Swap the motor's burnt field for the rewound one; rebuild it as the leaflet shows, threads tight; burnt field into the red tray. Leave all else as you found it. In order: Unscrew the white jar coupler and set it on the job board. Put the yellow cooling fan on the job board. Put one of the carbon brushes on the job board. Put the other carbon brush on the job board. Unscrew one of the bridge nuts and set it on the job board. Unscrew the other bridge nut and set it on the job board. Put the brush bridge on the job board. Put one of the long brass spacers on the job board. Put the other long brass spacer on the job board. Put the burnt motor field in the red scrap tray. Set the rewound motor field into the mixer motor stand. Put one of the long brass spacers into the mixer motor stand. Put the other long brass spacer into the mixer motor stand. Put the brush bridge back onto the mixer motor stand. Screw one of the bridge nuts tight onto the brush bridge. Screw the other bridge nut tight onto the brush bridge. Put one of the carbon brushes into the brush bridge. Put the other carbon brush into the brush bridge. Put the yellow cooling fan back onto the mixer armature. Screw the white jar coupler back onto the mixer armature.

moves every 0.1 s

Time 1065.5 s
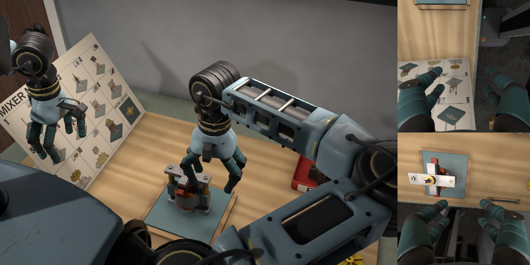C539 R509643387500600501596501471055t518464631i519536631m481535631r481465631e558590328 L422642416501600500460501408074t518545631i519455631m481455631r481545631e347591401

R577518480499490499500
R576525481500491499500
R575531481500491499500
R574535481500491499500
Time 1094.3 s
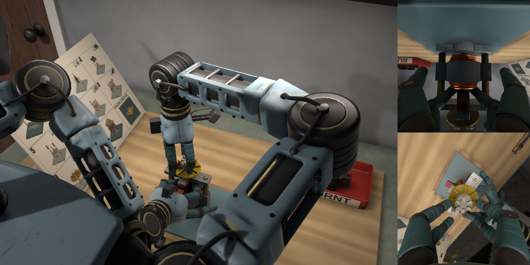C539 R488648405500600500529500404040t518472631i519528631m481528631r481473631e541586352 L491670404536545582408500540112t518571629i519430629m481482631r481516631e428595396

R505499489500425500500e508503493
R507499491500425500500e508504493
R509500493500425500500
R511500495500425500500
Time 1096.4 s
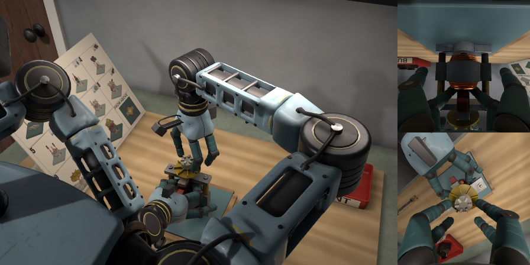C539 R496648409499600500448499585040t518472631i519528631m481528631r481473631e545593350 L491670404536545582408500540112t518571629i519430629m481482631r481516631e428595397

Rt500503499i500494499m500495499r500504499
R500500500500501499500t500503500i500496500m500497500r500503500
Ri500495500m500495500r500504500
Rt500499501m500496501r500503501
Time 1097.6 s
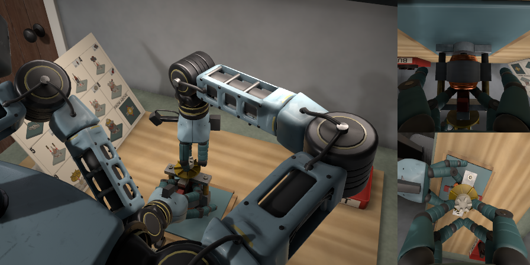C539 R497648406501600500509499600024t518479630i519519631m481505627r481493626e546591348 L491670404536545582408500540112t518571629i519430629m481482631r481516631e428595397

R495500488500575501500
R493500490500575501500e500495499
R491500492499575500500e498493501
R489499494499575500500
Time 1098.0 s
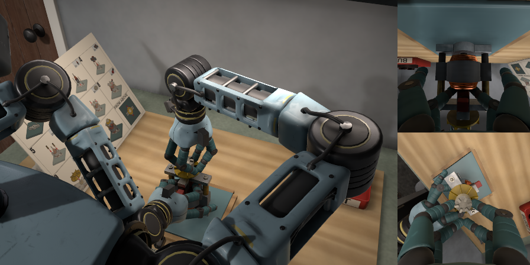C539 R495648402500600500588500548024t518479631i519519631m481506626r481494627e547590347 L491670404536545582408500540112t518571629i519430629m481482631r481516631e428595397

R488499496500575500500
R487500499500575500500
R487500501500575500500
R488500504500575500500e492494507
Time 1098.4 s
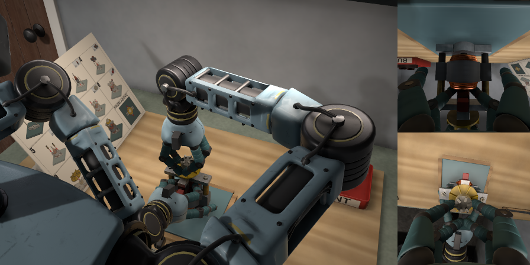C539 R491648402500600500593500464024t518479631i519519631m481506626r481494627e545588349 L491670404536545582408500540112t518571629i519430629m481482631r481516631e428595396

R489500506500575500500e490492508
R491500509500575500500
R493500510500575500500
R495499511501575500500
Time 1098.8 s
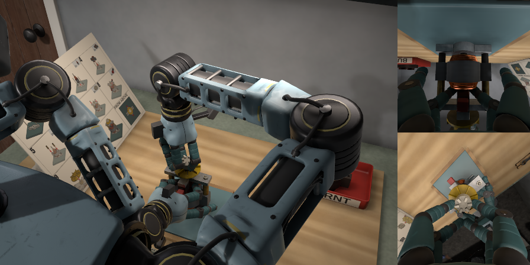C539 R488648404500600499542499409024t518479631i519519631m481506626r481494627e542586351 L491670404536545582408500540112t518571629i519430629m481482631r481516631e428595397

R498500512501575500500
R501500512501575500500
R503500512500575500500e494493503
R506500510500575500500e495492502
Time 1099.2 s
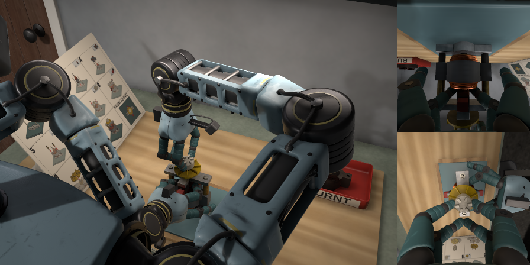C539 R488648409500600500448500415024t518479631i519520631m481506626r481494627e540584353 L491670404536545582408500540112t518571629i519430629m481482631r481516631e428595397

R508500509500575500500e496492501
R510500507500575500500e499493499
R511500504500574500500
R511499501500574500500
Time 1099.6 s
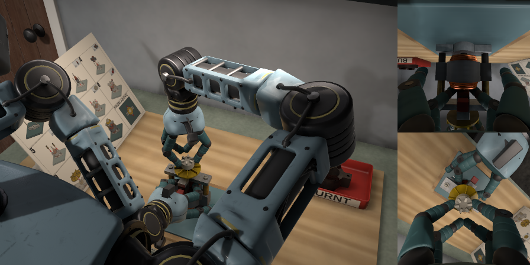C539 R492648411500600500401500485024t518479631i519520631m481506626r481494627e539582353 L491670404536545582408500540112t518571629i519430629m481482631r481516631e428595396

R511500499500571500500
R508500499500551500500
hold
R501499499500510500500
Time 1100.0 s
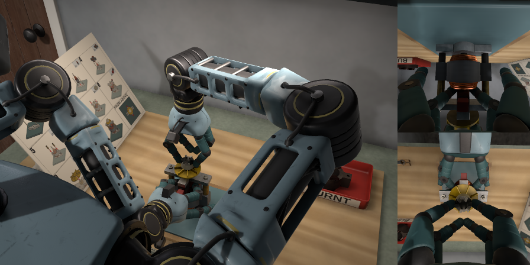C539 R494648411500600500408500539024t518479631i519520631m481506626r481494627e540580351 L491670404536545582408500540112t518571629i519430629m481482631r481516631e428595396

hold
R500500500
R500500500
hold
hold
R501500500
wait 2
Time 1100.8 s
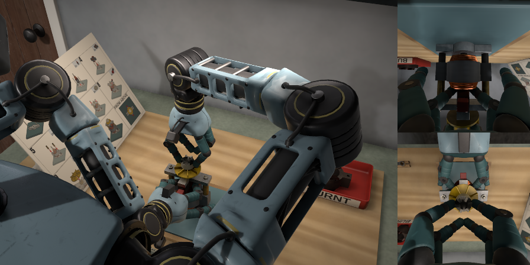C539 R494648411500600500408499540024t518480631i519520631m481506626r481494627e540580351 L491670404536545582408500540112t518571629i519430629m481482631r481516631e429595396

Rt500509497i500483493m500496498r500504498
R500500500500495499500t500503499i500494498m500498499r500501499
R496500501500476499500t500499500i500501500m500501500r500499500
R492500501500453500500t500496500i500503500m500503500r500497500
R490500500500436500500t500495500i500504500m500505500r500495500
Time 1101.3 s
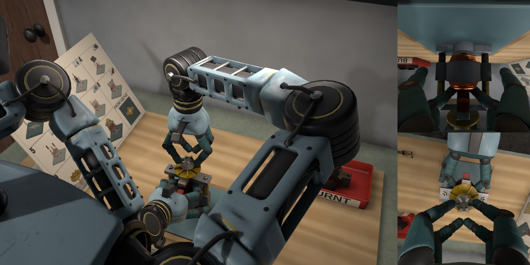C539 R493648411500600500402500517029t518478631i519522632m481507627r481492627e540581352 L491670404536545582408500540112t518571629i519430629m481482631r481516631e429595396

R489500498500428500500t500491501i500507500m500515503r500485503
R489500496500426500500t500496500i500506499m500517503r500484503e498504503
R489499493500425500500t500498500i500503499m500515503r500486503
R490499491500425500500m500509502r500491502
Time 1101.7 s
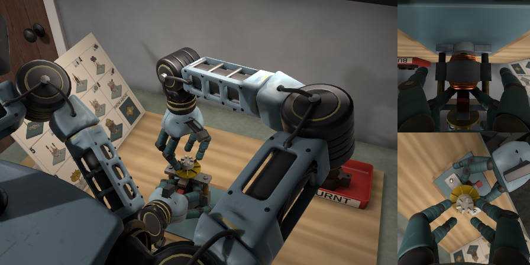C539 R490648411500600500415500447041t518472631i519528631m481520629r481479629e539583353 L491670404536545582408500540112t518571629i519430629m481482631r481516631e428595396

R493500490500425500500m500505501
R496500489500426500500m500503501
R498500488500426500500
R500500488500425500500r500499500
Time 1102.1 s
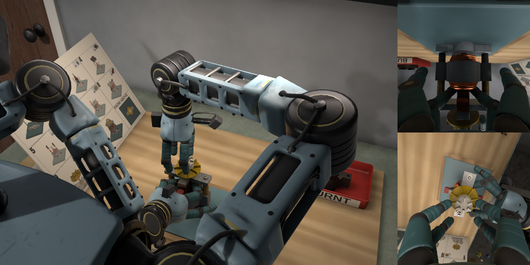C539 R488648407500600500497500400040t518472631i519528631m481527631r481473631e541585352 L491670404536545582408500540112t518571629i519430629m481482631r481516631e428595396

R503500489500425500500
R505500490500425500500e508504493
R507500491500425500500e509504492
R509500493500425500500e509505492
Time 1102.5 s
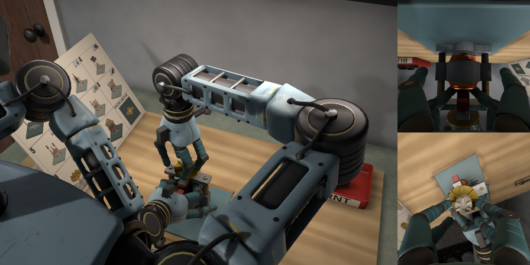C539 R489648404500600500567500426040t518472631i519528631m481528631r481472631e544587350 L491670404536545582408500540112t518571629i519430629m481482631r481516631e428595396

R511500495500425500500e508506493
R511500497500425500500e507504493
R511500500500425500500
R511500503500426500500
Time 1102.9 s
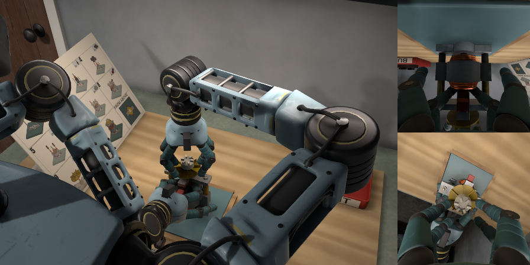C539 R493648402500600500599500515040t518472631i519528631m481528631r481472631e546589347 L491670404536545582408500540112t518571629i519430629m481482631r481516631e428595397

R510500505500426500500
R509500507500425500500
R507500509500425500500
R504499511500425500500e497502504
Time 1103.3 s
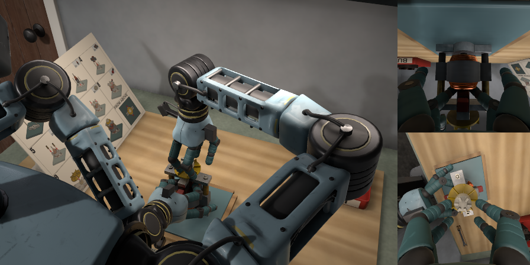C539 R496648404500600500561500579040t518472631i519528631m481528631r481472631e547591347 L491670404536545582408500540112t518571629i519430629m481482631r481516631e428595397

R502500511500425500500
R499500512501425500500
R497500511501429500500
R497500508501449500500
